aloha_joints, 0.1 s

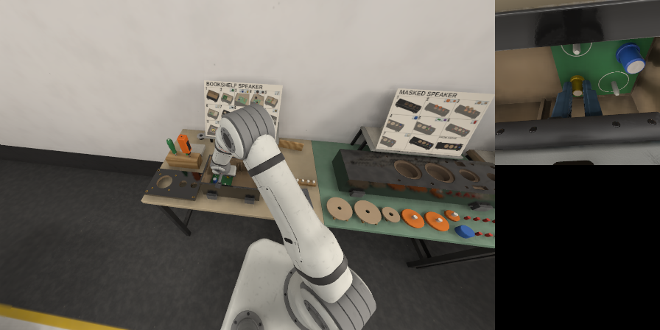R joints -55 51 101 -49 18 88, 449 462 57, 35 8 -93, -23 97 0, 14. Torso joints 541. Base. Head 21 51. Camera -5 177 806, 58 22 -78, 35 -94 0
[-0.960, 0.889, 1.762, -0.859, 0.321, 1.529, 0.13, 0.541, 0.000, 0.000, 0.000, 0.358, 0.898]

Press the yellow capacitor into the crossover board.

[-0.959, 0.895, 1.758, -0.864, 0.319, 1.534, 0.24, 0.541, 0.000, 0.000, 0.000, 0.358, 0.898]
